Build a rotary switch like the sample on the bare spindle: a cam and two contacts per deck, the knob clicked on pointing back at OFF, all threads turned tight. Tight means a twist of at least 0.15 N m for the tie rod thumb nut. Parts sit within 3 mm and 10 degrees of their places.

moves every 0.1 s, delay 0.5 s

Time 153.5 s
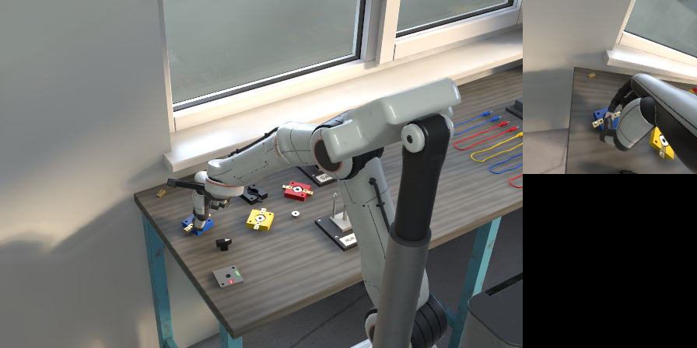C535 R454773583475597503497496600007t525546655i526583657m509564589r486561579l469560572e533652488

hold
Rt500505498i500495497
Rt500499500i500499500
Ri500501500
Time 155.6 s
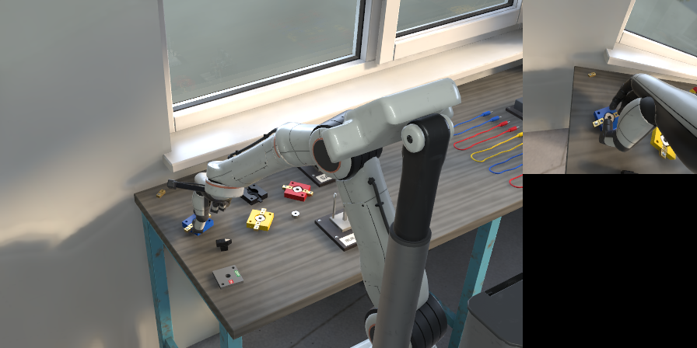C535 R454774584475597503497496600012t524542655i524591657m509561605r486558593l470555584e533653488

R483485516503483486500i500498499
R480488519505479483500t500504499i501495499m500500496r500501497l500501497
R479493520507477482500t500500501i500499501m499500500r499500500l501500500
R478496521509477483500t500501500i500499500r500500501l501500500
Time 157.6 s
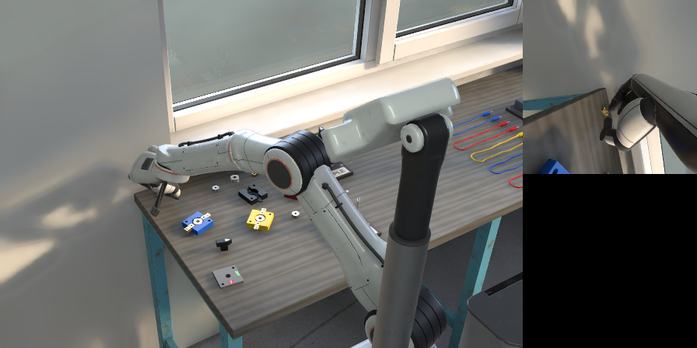C535 R430771612524582551413495549007t525546655i525587657m508561605r486557594l469556585e513673503

R502498500
hold
hold
hold
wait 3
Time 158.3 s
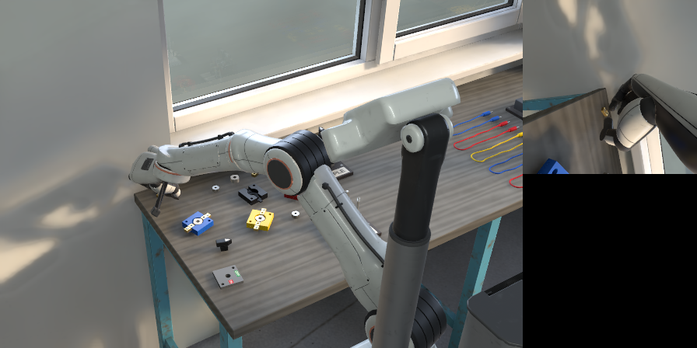C535 R430771612524582551413495549007t525546655i525587657m508561605r486557594l469556585e513672503

R498502502
R496505506
R494509509500499500500
R493511510500498500500
R495509506
R498505502
hold
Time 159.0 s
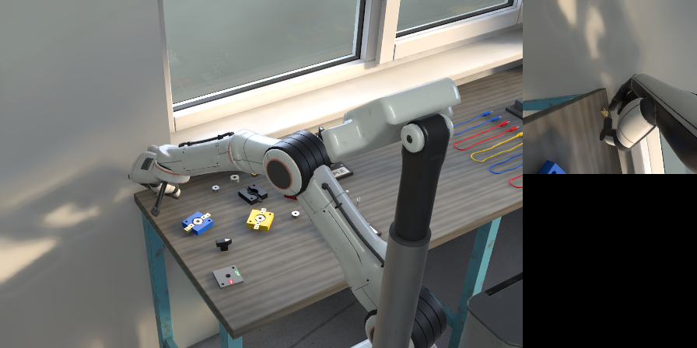C535 R429772613524582551413495549007t525546655i525587657m508561605r486557594l469556585e513673503

R501500500
hold
hold
hold
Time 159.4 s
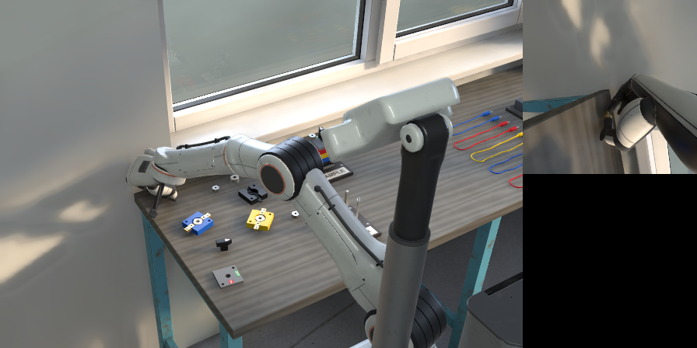C535 R427777616524582551412496548007t525546655i525587657m508561605r486557594l469556585e510678506

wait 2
Rt500505500i500495500
hold
Ri500494500
Rt500503500i500494500
Ri501494500
Rt500503500i501494499
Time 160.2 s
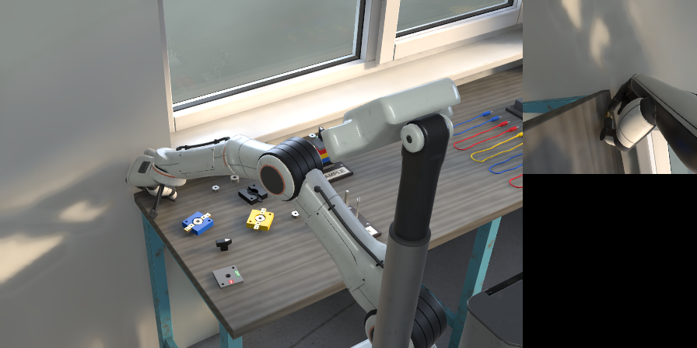C535 R426777616523582552412495547007t524546654i525587657m508561605r486557594l469556585e510679506

Rt500500499i500497498m500501500l501500499
Rt501504497i501495496m500501497r500500497l501500497
Rt501507496i501493496m500500495r500500496l501501496
Rt501506497i501495497m500500495r500500496l501501496
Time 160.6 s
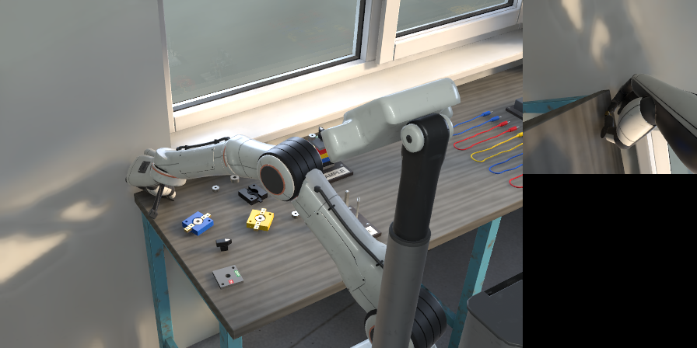C535 R426777616523582552412495547000t524551655i525582657m508561605r486557594l469556585e510679506

Rt501505498i501496498m500500495r500500496l501501496
Ri501495498m500500496r500500496l501501497
Ri501496498m500500496r500501496l500501497
Ri501495498m500500496r500501496l500501497
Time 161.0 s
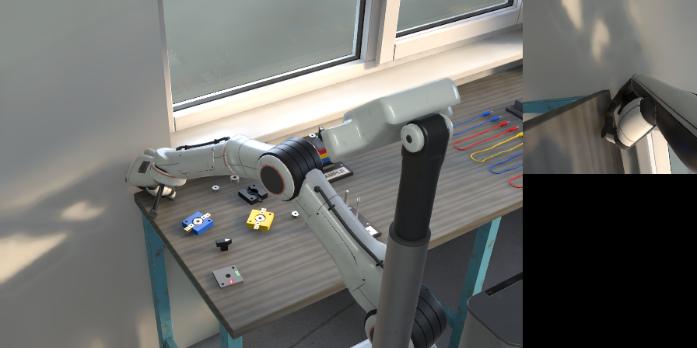C535 R426777616523582552412495547000t524552654i526579657m509562604r486557593l470556584e510679506

Rt501506497i501494497m500500496r500501496l500501497
Rt501507497i501493497m500500496r499501496l500501497
Rt501508496i501492496m500501497r499501497l500501497
Rm500501497r499501497
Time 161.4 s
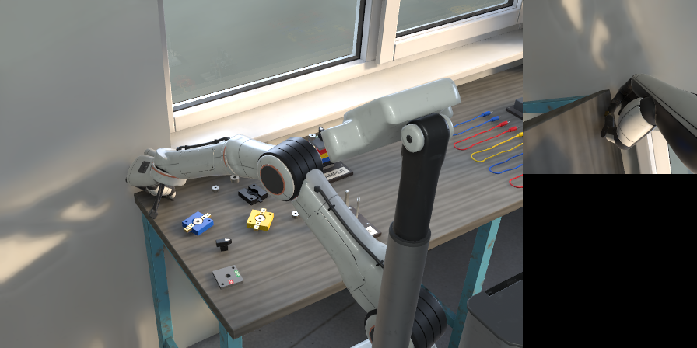C535 R426777616523582552412495547000t524552654i526579657m509562597r486557587l470557579e510679506

Rt501509496m500502498r500502498
Ri501492497
Rt502509496i502491496r500502499
R502498500
